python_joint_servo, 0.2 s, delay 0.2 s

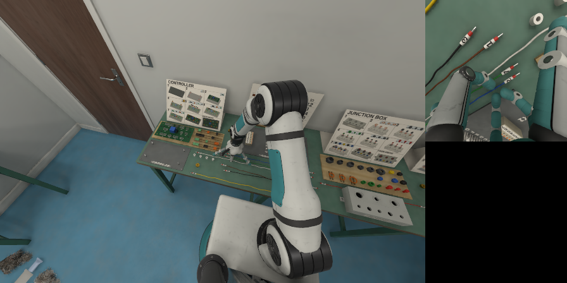R joints -24 48 109 0 22 27, 499 199 888, 0 0 -100, 100 -5 0, 15, tips 0 -15 132, 113 -36 129, 9 12 132, -9 13 132, -113 -36 129. Torso joints 827. Base. Camera 11 205 1760, 53 14 -83, 25 -97 0
arm.servo_j([-0.425, 0.843, 1.909, -0.003, 0.385, 0.478])
arm.gripper.move(0.015)
arm.move_thumb(0.000, -0.015, 0.132)
arm.move_index(0.113, -0.036, 0.129)
arm.move_middle(0.009, 0.012, 0.132)
arm.move_ring(-0.009, 0.013, 0.132)
arm.move_little(-0.113, -0.036, 0.129)
torso.move(0.827)
base.move(0.000, 0.000, 0.000)

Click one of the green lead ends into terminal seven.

arm.servo_j([-0.470, 0.921, 1.839, 0.007, 0.371, 0.584])
arm.gripper.move(0.000)
arm.move_thumb(0.000, -0.003, 0.124)
arm.move_index(0.109, -0.036, 0.133)
arm.move_middle(0.002, 0.004, 0.125)
arm.move_ring(-0.002, 0.004, 0.125)
arm.move_little(-0.109, -0.036, 0.133)
